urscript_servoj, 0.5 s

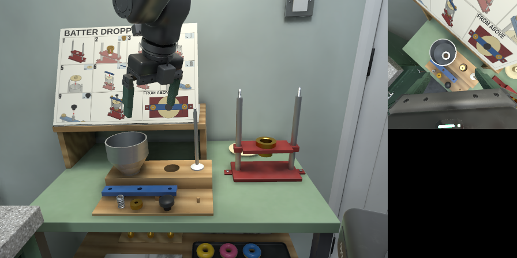R joints 16 36 91 -4 33 10, 569 -221 234, 33 -13 -94, -38 -92 0, 110. Torso joints 516. Camera 246 261 392, 38 -85 -36, -92 -40 -4
servoj([0.2760, 0.6208, 1.5898, -0.0718, 0.5740, 0.1701])
rq_move(0)
set_torso([0.516])

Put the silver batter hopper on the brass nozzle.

servoj([0.2494, 0.8006, 1.4350, -0.0049, 0.5375, 0.0111])
